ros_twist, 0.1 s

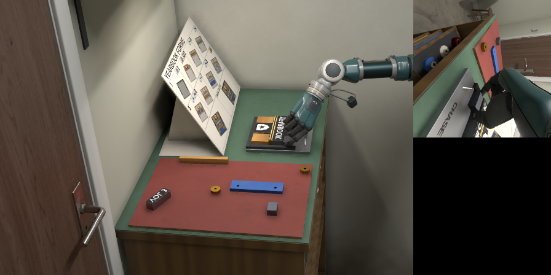R 427 -338 33, 63 -8 -77, 14 99 1, 20, tips 17 22 124, 15 69 125, 7 45 63, -10 43 55, -22 42 51. Base. Camera 476 1348 1096, 9 -85 -52, -99 -6 -9

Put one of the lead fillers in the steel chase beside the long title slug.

twist: {linear: {x: 0.007, y: 0.010, z: 0.091}, angular: {x: 0.00, y: 0.00, z: 0.00}}
gripper: {position: 0.023}
thumb: {thumb_x: -0.010, thumb_y: -0.014, thumb_z: -0.001}
index: {index_x: 0.000, index_y: 0.000, index_z: 0.000}
middle: {middle_x: 0.000, middle_y: 0.000, middle_z: 0.000}
ring: {ring_x: 0.000, ring_y: 0.000, ring_z: 0.000}
little: {little_x: 0.000, little_y: 0.000, little_z: 0.000}
cmd_vel: {linear: {x: 0.000, y: 0.000}, angular: {z: 0.00}}
